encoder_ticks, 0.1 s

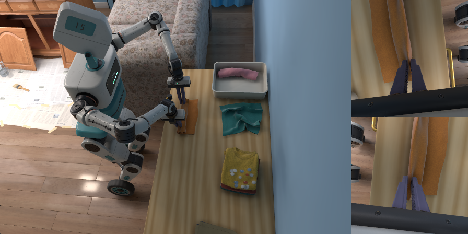R joints 104 30 -119 101 -80 52 -25, 474 -76 41, 9 23 -97, 100 0 9, 10. L joints 104 34 -119 103 -82 53 -27, 473 100 39, 9 -23 -97, -100 -1 -9, 9. Torso joints 305. Base. Camera 768 -1082 1493, -18 58 -79, 98 14 -11
3234,2389,694,3198,1133,2641,1765,10,3229,2438,694,3218,1120,2647,1746,9,305,0,0,2048

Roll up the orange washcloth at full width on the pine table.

3193,2369,739,3080,1268,2731,1641,7,3189,2413,738,3097,1260,2734,1622,7,305,0,0,2048
